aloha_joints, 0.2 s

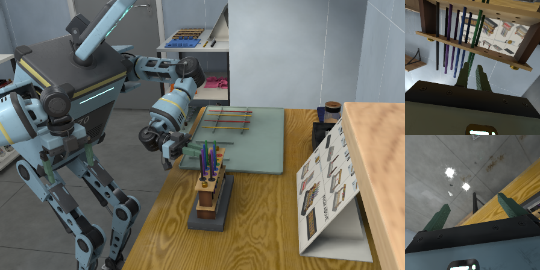R joints 140 74 -86 129 -73 103 -108, 379 -330 233, 0 0 -100, 25 97 0, 110. L joints 128 7 -122 106 2 -97 122, 610 3 178, 100 0 -2, 0 100 0, 18. Torso joints 325. Base. Camera 1217 -954 804, -48 76 -45, 86 51 -5
[2.232, 0.119, -2.122, 1.849, 0.034, -1.693, 2.122, 0.16, 2.440, 1.293, -1.501, 2.251, -1.278, 1.790, -1.893, 1.00, 0.325, 0.000, 0.000, 0.000]

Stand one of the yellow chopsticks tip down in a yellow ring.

[2.297, 0.240, -2.099, 2.019, 0.139, -1.694, 2.120, 0.16, 2.457, 1.289, -1.502, 2.248, -1.267, 1.798, -1.889, 1.00, 0.320, 0.000, 0.000, 0.000]
